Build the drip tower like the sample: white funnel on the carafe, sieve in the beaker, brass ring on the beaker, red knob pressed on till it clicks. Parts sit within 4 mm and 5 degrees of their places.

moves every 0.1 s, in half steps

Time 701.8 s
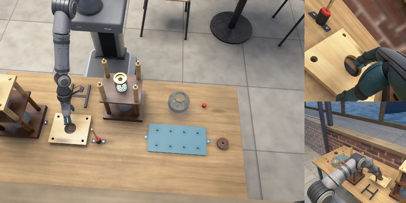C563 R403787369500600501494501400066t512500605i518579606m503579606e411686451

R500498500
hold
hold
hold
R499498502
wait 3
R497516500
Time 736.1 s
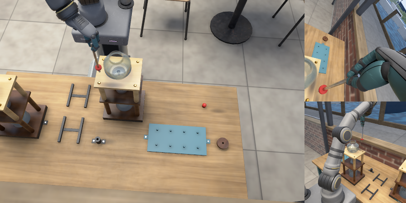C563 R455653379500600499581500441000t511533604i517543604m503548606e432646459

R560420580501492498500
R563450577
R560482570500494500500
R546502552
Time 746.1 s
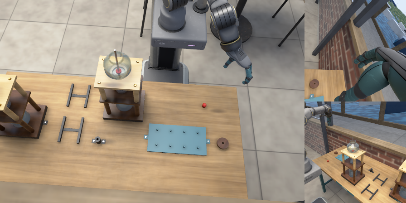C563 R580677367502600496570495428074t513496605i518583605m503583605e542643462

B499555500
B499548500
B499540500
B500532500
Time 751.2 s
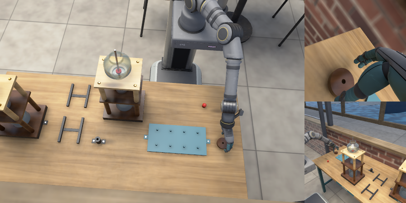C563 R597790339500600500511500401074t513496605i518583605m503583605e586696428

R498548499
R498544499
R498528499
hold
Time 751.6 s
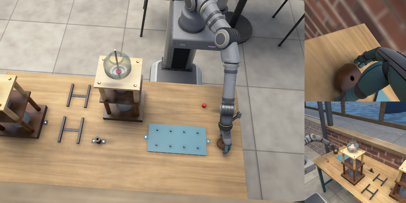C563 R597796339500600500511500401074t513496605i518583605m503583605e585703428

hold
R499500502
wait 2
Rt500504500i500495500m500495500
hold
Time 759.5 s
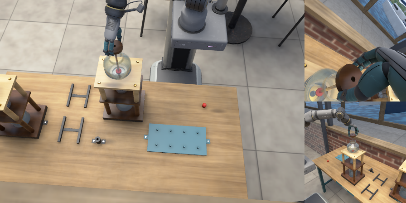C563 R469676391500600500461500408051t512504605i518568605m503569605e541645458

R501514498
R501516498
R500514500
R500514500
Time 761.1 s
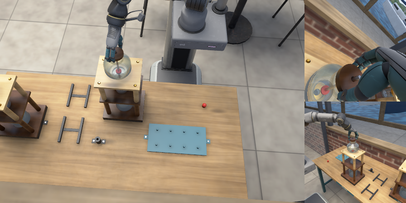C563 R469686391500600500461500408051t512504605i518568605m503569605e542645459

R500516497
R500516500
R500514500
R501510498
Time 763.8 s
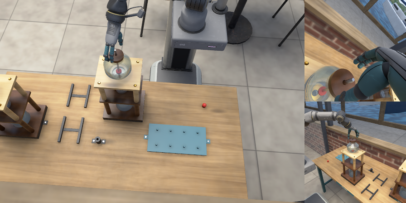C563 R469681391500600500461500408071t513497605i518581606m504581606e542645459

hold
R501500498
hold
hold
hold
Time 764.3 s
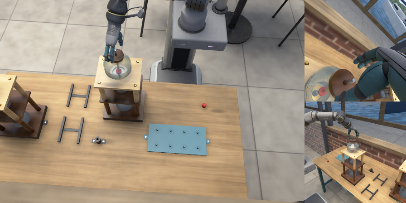C563 R469681391500600500461500408071t513497605i518581606m504581606e542645458

R529496484t500505500i500495500m500495500
R560496470t500510500i500489500m500489500
R590512453t499511500i500489500m500489500
R602536444t499510500i500489500m500488500
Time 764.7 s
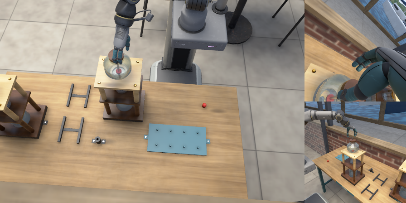C563 R479682386500600500461500408051t513507605i518570606m504571606e546643459

R599566441t500509500i500496500m500495500
R592586447t500503500i500496500m500496500
R585600453t500503500
R583606462t500501499m500498499
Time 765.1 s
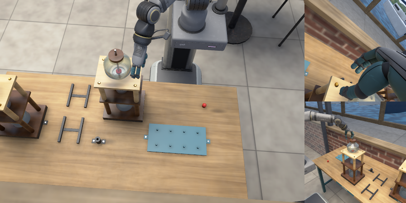C563 R493696378500600500461500408040t513513605i518566606m504565606e552642461

R582608471t500508499i500494499m500496499
R584610481t500501500i500498500m500499500
R586610489i500501500
R588608496
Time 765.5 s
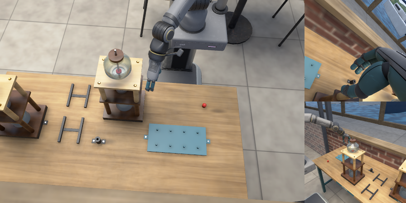C563 R507714374500600500461500408036t513515605i518564605m504564605e556642461

R589606501m500501500
R591606508
R592604514
R594602518500502500500
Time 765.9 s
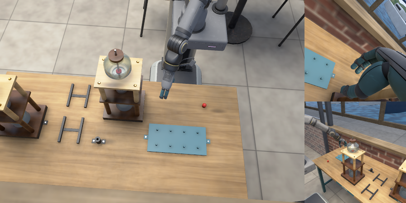C563 R522731375500600500461500408038t513514605i518565605m504565605e560642460

R594600521
R596600524
R597598527
R597598530
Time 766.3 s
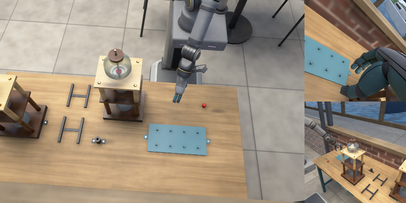C563 R538747379500600500460500408038t513514605i518565605m504565605e564644457

R596596532
R596596532e523528462
R594596531e527534458
R594596531e533542455
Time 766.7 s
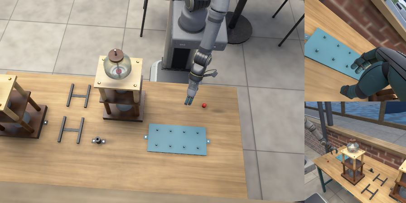C563 R553763384500600500460500408038t513514605i518565605m504565605e569648451

R596596532e546550455
R596596532
R593592529
R585584526
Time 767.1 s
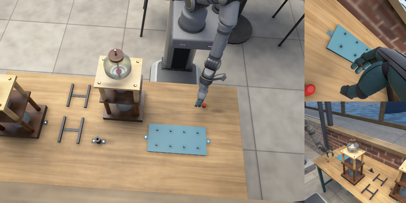C563 R569778389500600500460500408038t513514605i518565605m504565605e577657443

R573572522
R560560520
R538538513
R520520507
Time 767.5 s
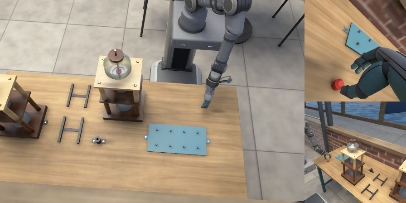C563 R578787392500600500460500408038t513514605i518565605m504565605e585665440

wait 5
R497498500
hold
R496498499
R498498499
hold
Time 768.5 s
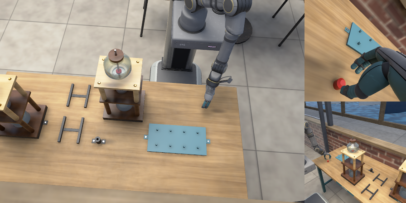C563 R579788392500600500460500408038t513514605i518565605m504565605e585666440

hold
hold
R496516502
R493534502
R493546502
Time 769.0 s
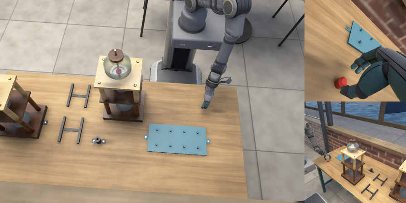C563 R578791392500600500460500408038t513514605i518565605m504565605e585667439

R496546502
R497538500
R497532500
R499522502
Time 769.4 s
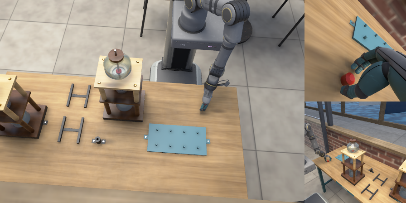C563 R578797393500600500460500408038t513514605i518565605m504565605e585673435

hold
hold
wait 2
Rt500506500i500495500m500495500
hold
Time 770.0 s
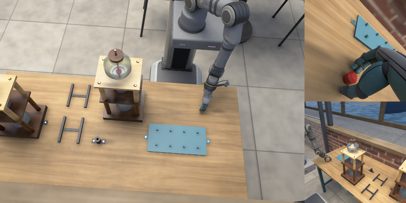C563 R578798393500600500460500408036t513515605i518564605m504564605e585675434

Ri500495500m500495500
Rt500505500i500495500m500495500
Rt500505500i500495500m500495500
Rt500505500i500495500m500495500
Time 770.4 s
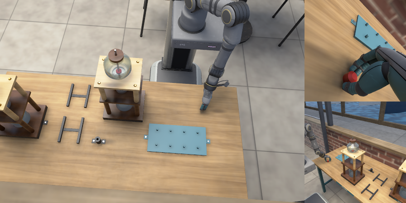C563 R578798393500600500460500408022t513522605i518557605m504557605e585675434

Rt500505500i500495500m500495500
Rt500505500i500494500m500495500
Rt500500499i500499500m500495500
Rt500500499m500494499
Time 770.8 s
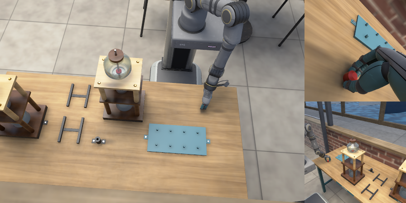C563 R578798393500600500460500408016t512524605i518554606m504552606e585675434

Rt501508498i499495498m500499499
Rt501514497i499492498m500499499
hold
Ri500492498m500497499
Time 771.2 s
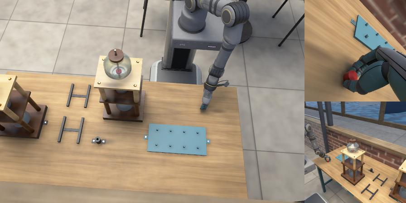C563 R578798393500600500460500408014t513526605i518554606m504552606e585675434

Ri500491497
Rm500496498
R498492499
R498476499t501512496
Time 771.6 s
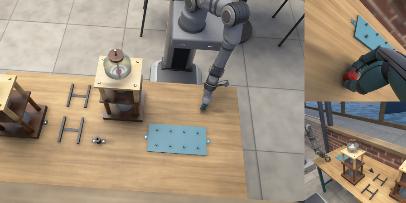C563 R578798393500600500460500408014t512526605i518553606m503551605e585674435

R494458498
R488442496t501513496i499491497m500497499
R473428492500498500500t502513496
R454414485
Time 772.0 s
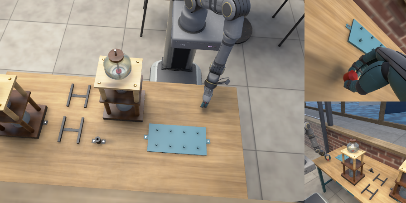C563 R576790392500600500460500408014t512526605i518553605m503551605e584667438

R434404478500496500500
R418400473500496500500t502514496i499490497
R407400471502496501500
R400402470502496501500
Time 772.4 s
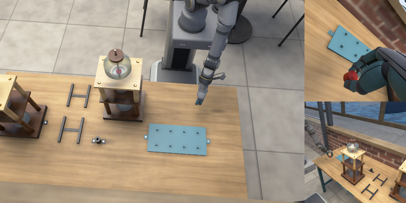C563 R565774388500600500462500407014t512526605i517553606m503551605e575655444

R397402468502496501500t502515495i500489496m500496498
R397404468500494500500
R395404467
R397404468500494500500
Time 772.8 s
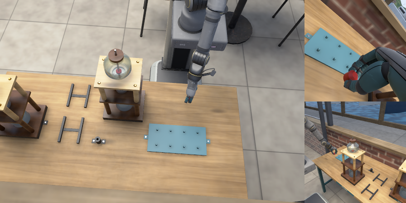C563 R549759383500600500465500406013t512526604i518553605m503551605e564647452

R398404469
R398402469500496500500
R399400472500496500500
R400398478500496500500
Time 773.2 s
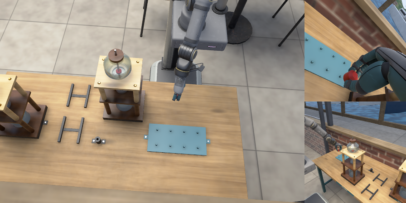C563 R532743379500600500467500405013t512526604i518553605m503551605e557643458

R400396480500496500500
R402396484499496502500
R404394488500496500500
R408392493500496500500
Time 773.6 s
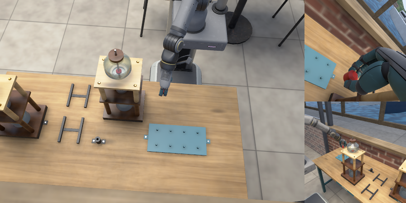C563 R516726376500600500470500405013t512526604i518553605m503551605e552641463

R410390500500496500500
R411388506500496500500
R412386511499496502500
R415386517500496500500
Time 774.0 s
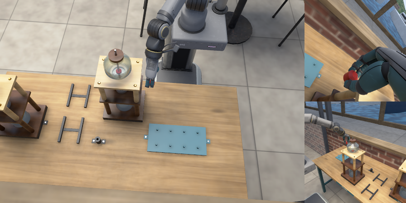C563 R502708376500600500472500404013t512526604i518553605m503551605e549641465

R419386522500496500500
R420386527500496500500
R421388533500496500500
R419390539500496500500
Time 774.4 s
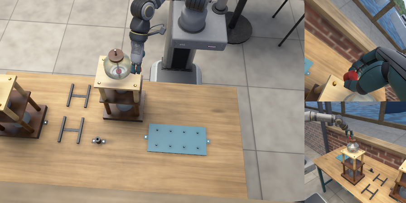C563 R489690381500600500474500403013t512526604i518553605m503551605e545641465

R419396542500496500500
R419406542
R423420540500496500500
R431436536
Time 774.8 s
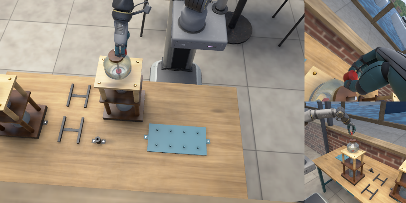C563 R476674387500600500476500403013t512526604i518553605m503551605e538644462

R448456526
R469476514
hold
hold
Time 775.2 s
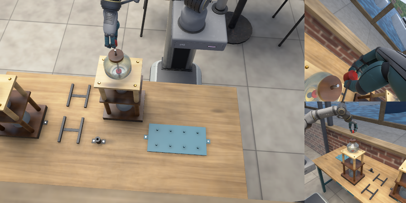C563 R469668391500600500477500403013t512526604i518553605m503551605e532648460

hold
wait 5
R499518504500500497500
R497534510499500494500
R497544510
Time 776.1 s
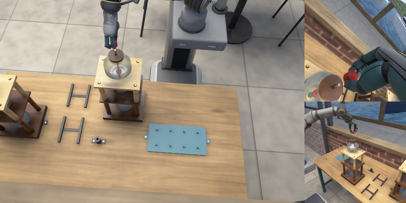C563 R469671392501600500477500403013t512526604i518553605m503551605e533647461

R498540509
R500528503
hold
hold
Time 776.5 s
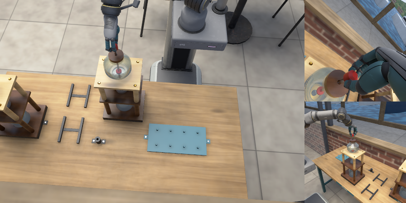C563 R469676393503600499477500403013t512526604i518553605m503551605e534646462

hold
hold
R498502499498500499500
hold
R498506499
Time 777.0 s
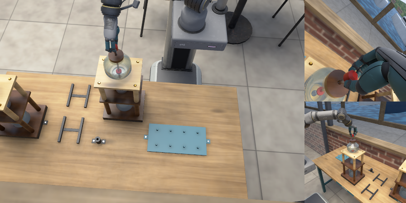C563 R469676393503600499477499403013t512526604i518553605m503551605e534646462

R500510497
R500514497
R501514498
R500514500
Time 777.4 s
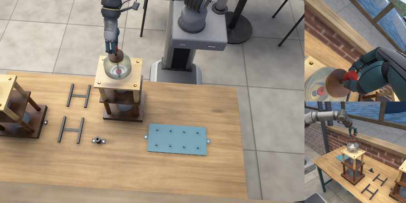C563 R469678392503600499477499403013t512526604i518553605m503551605e534646462

R500514500
R500516500
R501516498
R501514498
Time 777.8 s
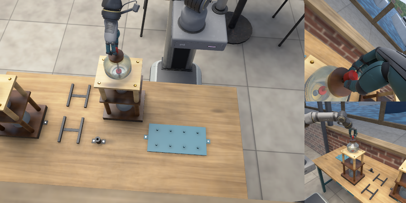C563 R469680392503600498477499403013t512526604i518553605m503551605e534645463

hold
hold
R498500499
hold
hold
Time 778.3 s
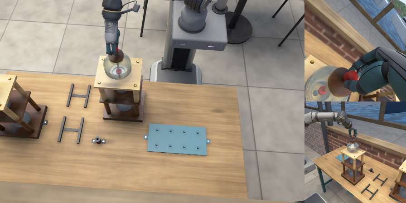C563 R469680393503600498477499403013t512526604i518553605m503551604e535645463

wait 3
Rt501510498i499492498m501498500
R498504499t500503500i500498500m500499500
Rt500499500i500501500m500501500
Ri500501500
Rt500498500i500502500m500502500
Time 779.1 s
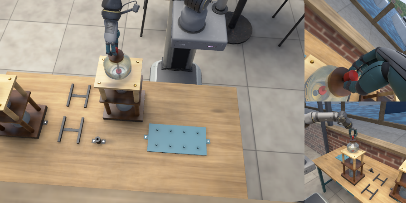C563 R469681392503600499477499403017t512524605i518555606m503552605e534645463

R501500498t500498500i500502500m500503500
R501484498t500494500i500506500m500507500
R501466498t501493500i500507500m500509500
R500450500
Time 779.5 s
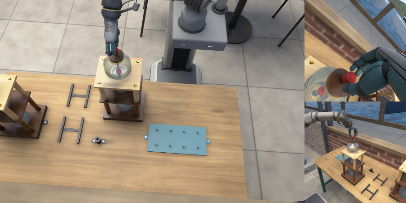C563 R469678392503600499477499403030t512518605i518561606m503560605e534646462

R500444500
R500456500
hold
hold
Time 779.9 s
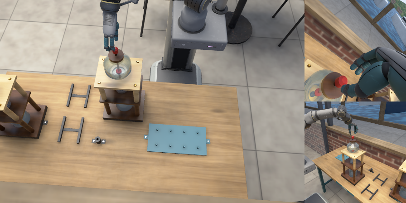C563 R469672393503600499477499403033t513516605i518562606m503562605e533647462

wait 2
Ri500501500m500501500
Rt513506500i500508500m500505501
Rt534521494i501527496m500519503
Rt543539481i503544487m500540499
